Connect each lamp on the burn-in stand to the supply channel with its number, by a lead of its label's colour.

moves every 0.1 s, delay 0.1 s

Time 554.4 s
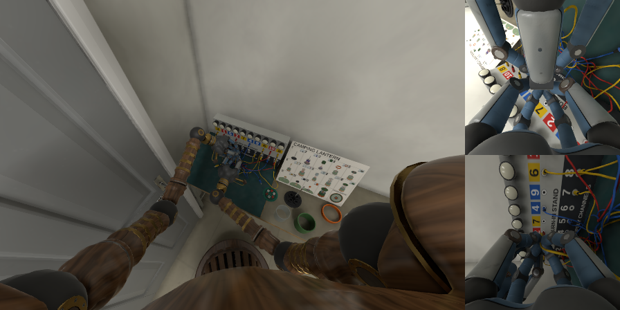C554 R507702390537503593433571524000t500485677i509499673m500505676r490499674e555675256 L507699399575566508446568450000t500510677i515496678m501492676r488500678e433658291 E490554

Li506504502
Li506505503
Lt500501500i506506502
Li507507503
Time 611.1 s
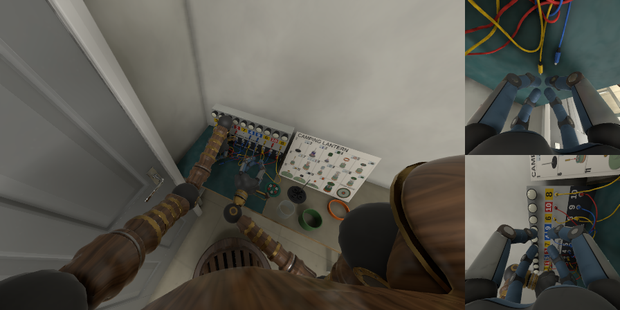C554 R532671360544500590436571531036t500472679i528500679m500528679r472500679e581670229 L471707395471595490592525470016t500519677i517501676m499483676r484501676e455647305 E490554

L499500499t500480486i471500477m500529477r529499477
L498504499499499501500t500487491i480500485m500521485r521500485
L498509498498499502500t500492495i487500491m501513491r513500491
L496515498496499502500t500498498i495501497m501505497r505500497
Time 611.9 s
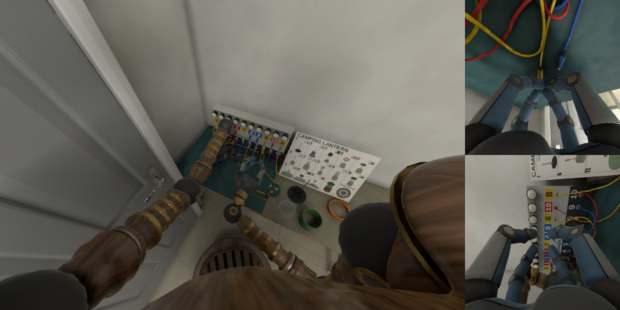C554 R532671360544500590436571531036t500472679i528500679m500528679r472500679e581670229 L468716395467593482591527470012t500518676i513502674m501486674r488502674e456643309 E490554

L497506499t500482489i478499485m500525484r524499484
Lt500473482i467499474m500537472r536499471
L500501499t500479486i474499479m500528478r528499478
Lt500511505i514499508m500487507r487499507
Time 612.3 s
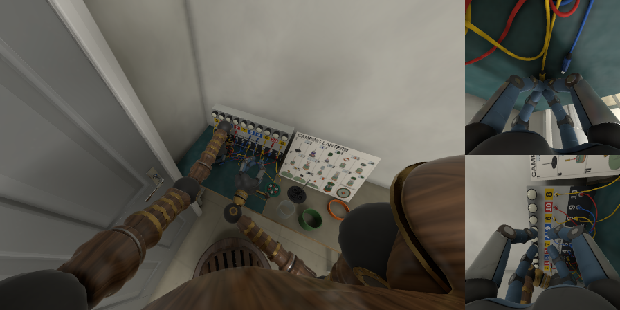C554 R532671360544500590436571531036t500472679i528500679m500528679r472500679e581670229 L467719395467593482591527470003t500513674i508502670m500491672r492502671e456643310 E490554

Lt500511505i510499508m500492507r491499507
hold
Li508500507m500500502r499499503
Li506500506m500504500r503499501
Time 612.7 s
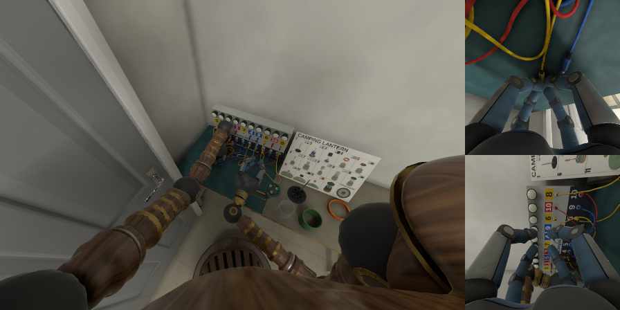C554 R532671360544500590436571531036t500472679i528500679m500528679r472500679e581670230 L467719396467593482591527470021t500523678i509500672m500482678r484501678e456643310 E490554

Li506500506m500504500r504499500
Li505500506m500504500r505500500
Li505500505m500505500r505500500
Li504500505m500506499r505500500
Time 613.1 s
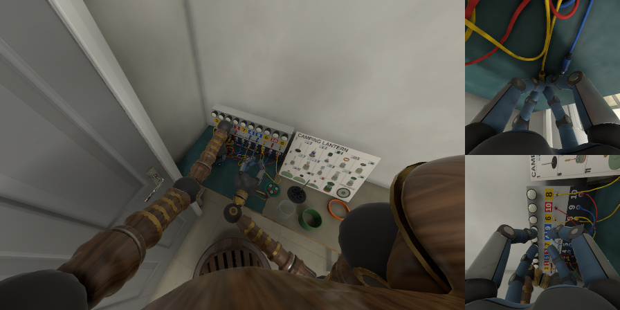C554 R532671360544500590436571531036t500472679i528500679m500528679r472500679e581670230 L467719396467593483591527470019t500524678i506500674m500485679r487500679e456643310 E490554

Li504500505m500507499r506500499
Li504499505m500508499r506500499
Li503498504
Lt500492497i497498498m501516491r516499491
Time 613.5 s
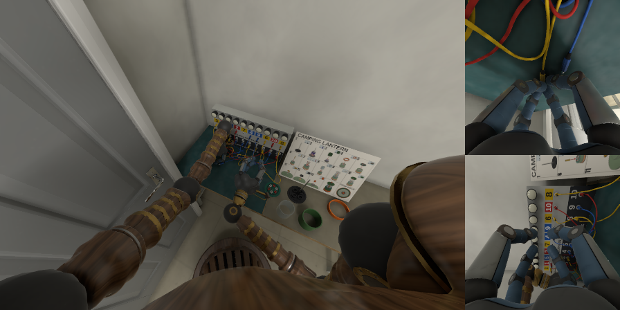C554 R532671360544500590436571531036t500472679i528500679m500528679r472500679e581670230 L467719396467593483591527470017t500524678i503502675m499487681r488501681e456643310 E490554

Lt500480489i480498485m501533476r534499476
Lt500471482i467498471m501546460r547499460
Li468497471r547498460
Lt500505503i508497505m501502499r504497498
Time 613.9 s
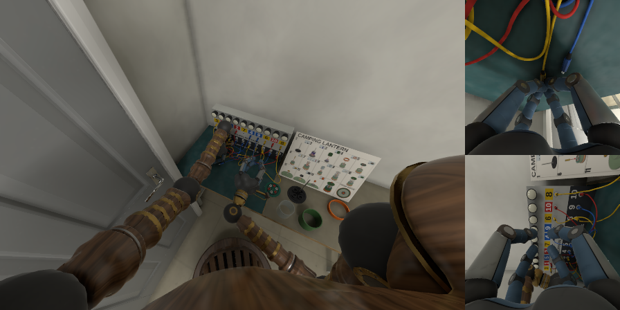C554 R532671360544500590436571531036t500472679i528500679m500528679r472500679e581670230 L467719396467593482591527470006t500516676i501503673m499491680r490503680e456643310 E490554

Lt500501503i505497505m501503499
hold
Lt500496501
Lt500494500r507499497
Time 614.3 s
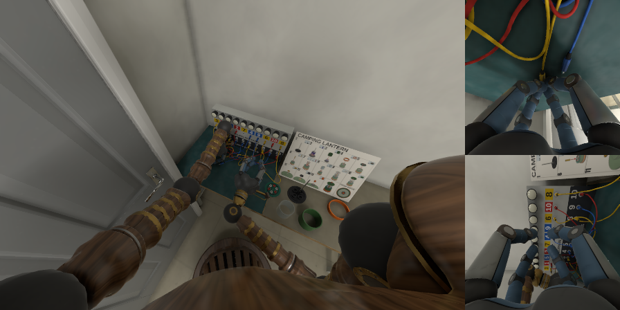C554 R532671360544500590436571531036t500472679i528500679m500528679r472500679e581670230 L467719396467593482591527470011t500518679i501502675m499487682r487501682e456643310 E490554

Lt500494500
Lt500499499i514499504m501498497r498500497
L499502498t500502499i516499504m501496497r495500497
L499502497i517500504
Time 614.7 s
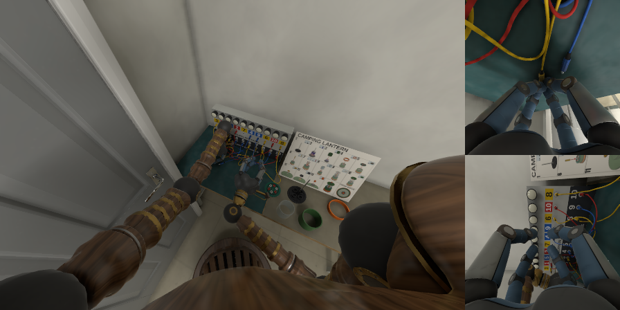C554 R532671360544500590436571531036t500472679i528500679m500528679r472500679e581670230 L467719396467593482591527470010t500516680i502500675m499486682r487500681e456643310 E490554

Li518501506
Li519502507
Lt500498500i516502508m500502500r501500500
Lt500494500i507503507m500506500r505500500
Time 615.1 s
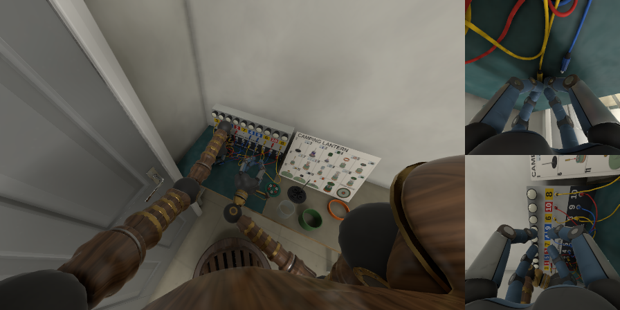C554 R532671360544500590436571531036t500472679i528500679m500528679r472500679e581670230 L467719395467593482591527470015t500518679i509497673m500482679r482500679e456643309 E490554

Li506503506
Lt500494499i504503505m500507499r506500500
Lt500493499i504502504m501509498r506500499
Li504502505r506500499
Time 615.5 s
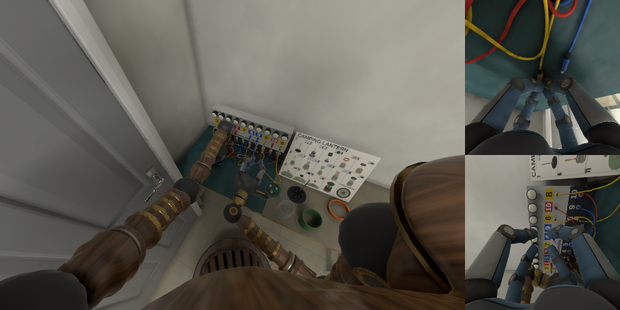C554 R532671360544500590436571531036t500472679i528500679m500528679r472500679e581670230 L467719395467593482591527470007t500512680i507498674m499485681r487500680e456643309 E490554

Li503502505r507500499
Li502502504
Li501502504
Lt500486493i494502496m502520489r517500490
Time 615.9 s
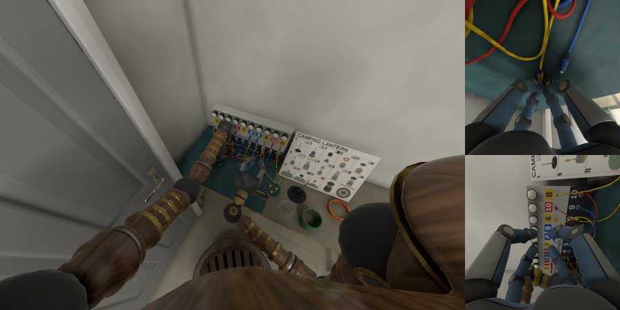C554 R532671360544500590436571531036t500472679i528500679m500528679r472500679e581670230 L467718395467593483591527470006t500512681i505498676m498486682r488500682e456643310 E490554

Lt500474484i478502483m502537475r534500476
Lt500466476i469502472m502547463r544500464
Lt500463472i464502467m502551456r549500457
L498499498r548500457
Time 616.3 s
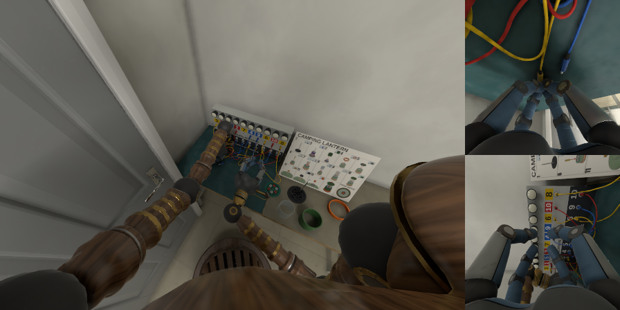C554 R532671360544500590436571531036t500472679i528500679m500528679r472500679e581670230 L467719395467593482591527470002t500510681i503498675m497488681r490500681e456643309 E490554

L498494498
L499490499m503550456
L500488499
L500492499
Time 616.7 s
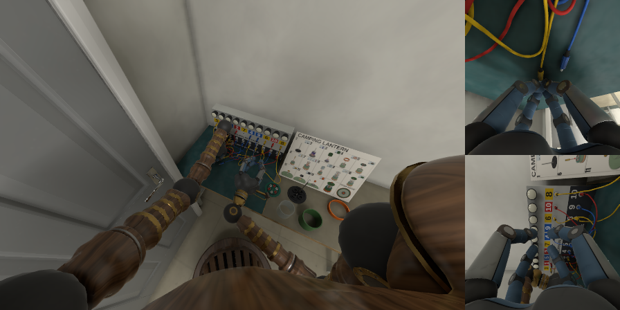C554 R532671360544500590436571531036t500472679i528500679m500528679r472500679e581670229 L467717395467593482591527470002t500510681i503498675m497488681r491500680e456644309 E490554

L499496499
hold
hold
Lt500464473i465501468
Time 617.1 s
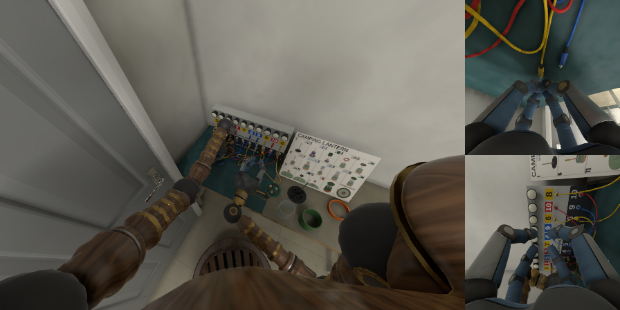C554 R532671360544500590436571531036t500472679i528500679m500528679r472500679e581670229 L467715395467593482591527470002t500510681i503498675m497488681r491500680e456644309 E490554

Lt500471478i471501474m502542465r540499466
Lt500489489i491500490m501520483r518499484
Lt500507498i512500502m501497496r494498497
Lt500511500i517499505m501490499r488498500
Lt500510501i516499506
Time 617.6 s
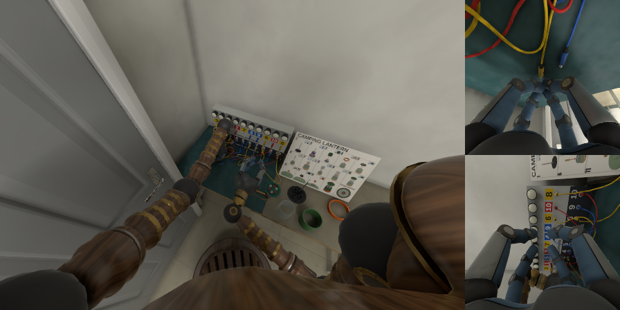C554 R532671360544500590436571531036t500472679i528500679m500528679r472500679e581670229 L467715395467593482591527470009t500514678i508499674m498485679r488500677e456644309 E490554

Lt500505500m500494501
Lt500501500i503500501m500498501r498500501
Lt500499500i500501500m501500500r500501500
Lm501501500
hold
L501497498r501500500
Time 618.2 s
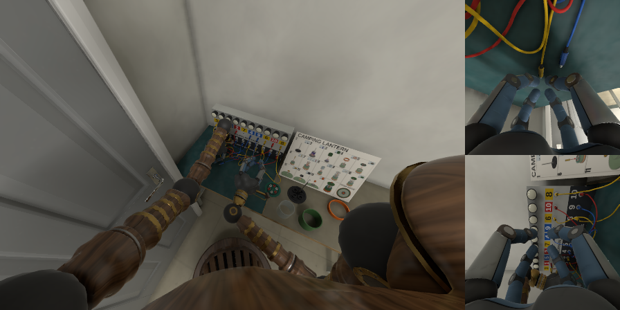C554 R532671360544500590436571531036t500472679i528500679m500528679r472500679e581670229 L467715395467593482591527470022t500521679i520499679m499479679r479499679e456644309 E490554

L504495497501500499500t500499500
L506490497503500499500i499501501m501501500r501501500
L507485498504500498500i499501500
L506484499505500498500
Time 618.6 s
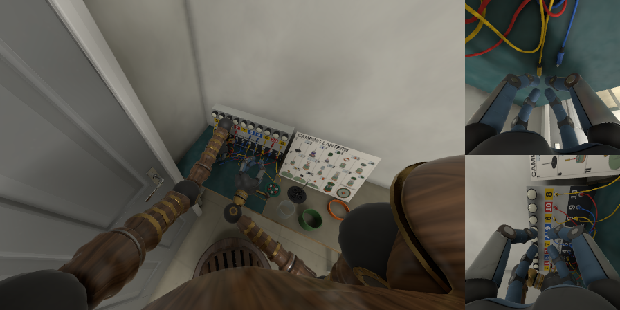C554 R532671360544500590436571531036t500472679i528500679m500528679r472500679e581670229 L469712394468594485592527470020t500520679i520499679m500480679r480500679e456645307 E490554

L503487500504500498500
L501492500502500498500
L500497500501500499500
hold
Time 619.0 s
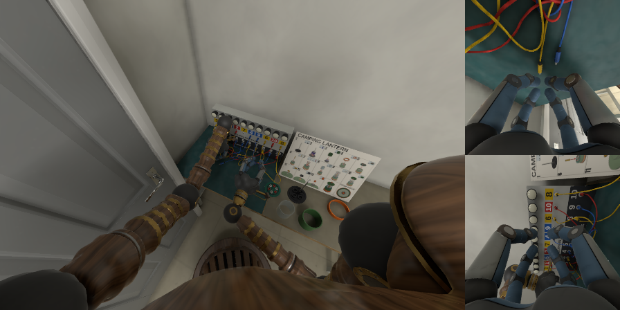C554 R532671360544500590436571531036t500472679i528500679m500528679r472500679e581670229 L471707395471595490593525472020t500520679i519500679m500480679r480500679e455648305 E490554

hold
L498504499498501501500
L497511499496502502500
L494516500495503503500
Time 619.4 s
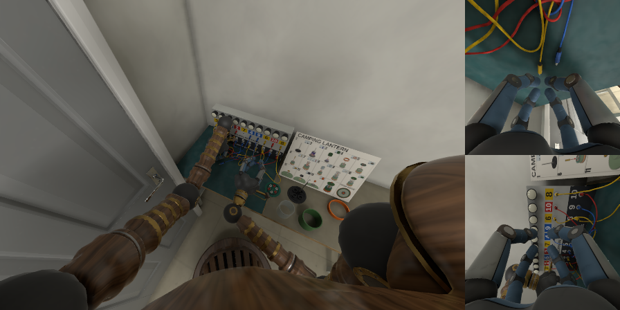C554 R532671360544500590436571531036t500472679i528500679m500528679r472500679e581670230 L470709395470595488592526470020t500520679i519500679m500480679r480500679e455647305 E490554

L492518501495503503500
L491517501497502501500
L492513500
L495508500501501500500
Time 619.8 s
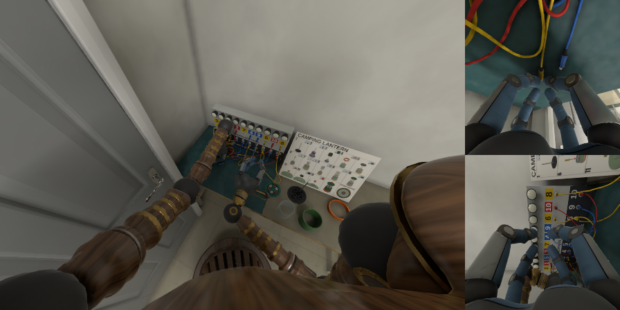C554 R532671360544500590436571531036t500472679i528500679m500528679r472500679e581670229 L467717395466593483590527466020t500520679i519500679m500480679r480500679e456643309 E490554

L498505499
hold
hold
Lt500497500i498500500m500504499r504500499
